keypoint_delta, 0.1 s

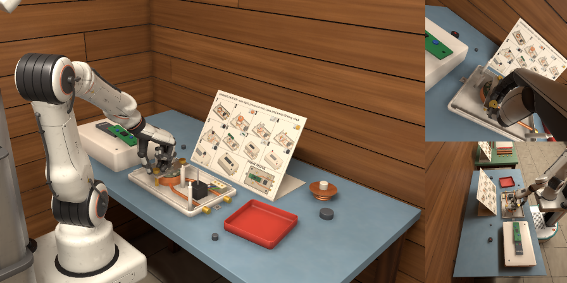R -187 711 1361, -1 100 0, 77 1 64, 21, tips 25 45 176, 34 87 177, 8 89 177, -13 58 83, -31 58 74. Base. Camera 787, 1 41 91, 100 -2 0

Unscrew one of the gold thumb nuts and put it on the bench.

R501498500490501508510501494t499497500i499503500m500502500r500500500l500500500 B500500500
